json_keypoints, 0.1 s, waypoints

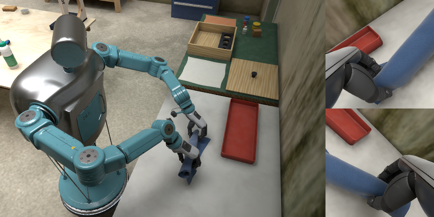R 647 -80 81, 0 0 -100, 100 0 0, 23, tips 16 26 124, 21 64 125, 4 65 126. L 640 104 20, -1 -24 -97, -100 3 0, 21, tips 15 -26 125, 21 -64 126, 4 -59 125. Base. Camera 723 -630 962, -23 66 -72, 95 32 0
{"right": {"points": [646.6, -80.1, 200.6, 625.0, -79.9, 80.6, 668.3, -79.7, 80.6], "thumb": [15.6, 26.1, 123.9], "index": [20.8, 63.6, 124.8], "middle": [4.4, 65.4, 125.5]}, "left": {"points": [640.4, 133.1, 136.2, 619.4, 104.7, 19.7, 660.2, 103.4, 19.8], "thumb": [14.8, -25.8, 125.1], "index": [21.4, -64.3, 126.4], "middle": [3.9, -59.0, 125.1]}, "base": [0.0, 0.0, 0.000]}

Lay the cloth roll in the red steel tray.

{"right": {"points": [647.7, -79.9, 201.1, 632.2, -79.7, 81.2, 661.2, -79.9, 81.0], "thumb": [16.2, 35.2, 121.8], "index": [21.2, 58.6, 123.7], "middle": [4.5, 61.5, 123.4]}, "left": {"points": [640.9, 134.9, 146.0, 630.3, 106.2, 29.6, 650.3, 105.6, 29.6], "thumb": [15.7, -40.3, 122.0], "index": [20.8, -53.3, 123.3], "middle": [4.1, -55.2, 123.6]}, "base": [-0.5, -0.3, 0.000]}
